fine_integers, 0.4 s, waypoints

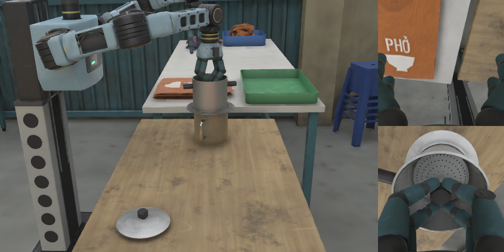R 540 -92 213, 0 0 -100, 88 47 0, 2, tips 19 -9 129, 19 9 130, -19 8 129, -19 -8 129. L 476 237 269, 2 2 -100, 11 -99 -2, 112, tips 19 79 123, 19 -79 124, -19 -78 124, -19 78 124. Base. Camera 558 -1418 557, -7 93 -36, 100 6 -3
54045,-9226,21338,-16166,-26914,47,186,1884,-910,12948,1857,896,12956,-1857,806,12910,-1857,-808,12869,47572,23697,26890,-31173,-1667,-284,11170,1900,7871,12348,1857,-7854,12368,-1857,-7786,12417,-1857,7833,12368,0,0,0

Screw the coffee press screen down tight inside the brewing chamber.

53992,-9168,21129,-21694,-22723,-60,0,1884,90,12548,1857,-704,12256,-1857,-694,12210,-1857,592,12269,47531,23684,26918,-31166,-1666,-294,11170,1900,7900,12347,1857,-7918,12322,-1857,-7821,12397,-1857,7840,12329,0,2,-1
